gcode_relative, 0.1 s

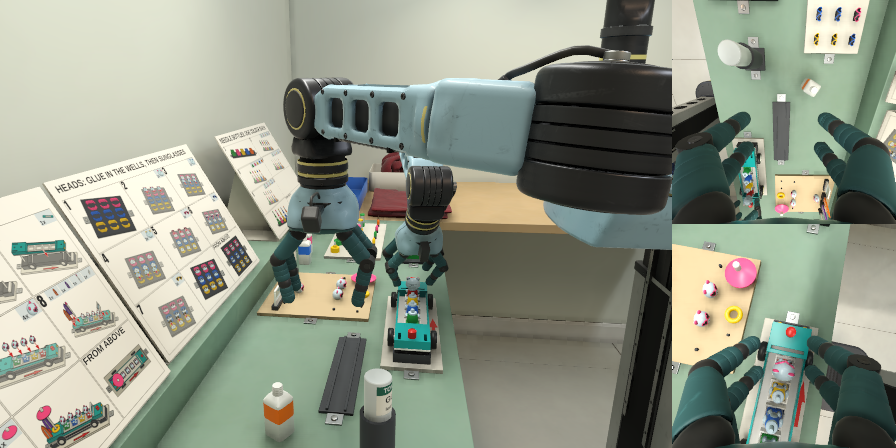R 347 -91 88, 11 -45 -88, -97 -22 0, 48, tips 19 -32 131, 19 32 131, -19 32 131, -19 -32 131. L 453 259 202, 0 0 -100, 100 2 0, 69, tips 19 43 131, 19 -43 131, -19 -43 131, -19 43 131. Base. Camera 345 814 450, 16 -95 -28, -99 -16 -1

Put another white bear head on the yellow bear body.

T1 G91 G1 X6.6 Y-3.1 Z6.2 A-0.1 B0.1 C2.5 S47.6
T2 G91 G1 X0.0 Y0.0 Z0.0 A0.0 B0.0 C0.0 S69.5
